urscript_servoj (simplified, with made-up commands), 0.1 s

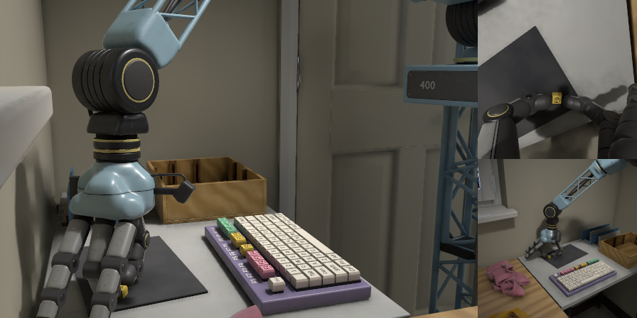R joints 21 65 30 81 -38 41 -25, 853 -19 13, 5 5 -100, 68 73 7, 18, tips 0 -22 158, 30 125 157, 0 19 160, -30 125 157. Torso joints 534. Base. Camera 1053 587 306, -53 -82 -18, -84 54 0
servoj([0.3605, 1.1341, 0.5222, 1.4059, -0.6566, 0.7212, -0.4380])
rq_move(225)
set_thumb([0.000, -0.022, 0.158])
set_index([0.030, 0.125, 0.157])
set_middle([0.000, 0.019, 0.160])
set_ring([-0.030, 0.125, 0.157])
set_torso([0.534])
set_base([0.000, 0.000, 0.0000])

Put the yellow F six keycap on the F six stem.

servoj([0.3608, 1.1330, 0.5220, 1.4074, -0.6565, 0.7205, -0.4377])
rq_move(231)
set_thumb([0.000, -0.019, 0.158])
set_index([0.030, 0.124, 0.157])
set_middle([0.000, 0.016, 0.160])
set_base([0.000, 0.000, 0.0004])
